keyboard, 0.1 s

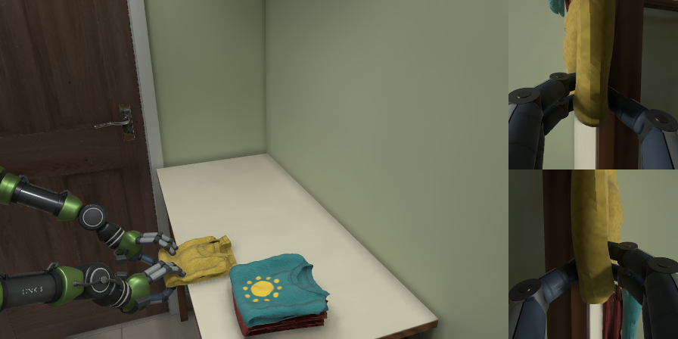R -207 641 805, 71 17 68, 12 -99 12, 4, tips 0 -9 143, 12 13 146, -12 13 146. L -243 641 909, 98 17 -11, -17 98 2, 4, tips 0 9 143, 12 -12 146, -12 -13 146. Base. Camera 649, -1 40 92, 100 2 0

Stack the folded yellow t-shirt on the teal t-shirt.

R> r2 x4 L> d1 r2 w1 x4
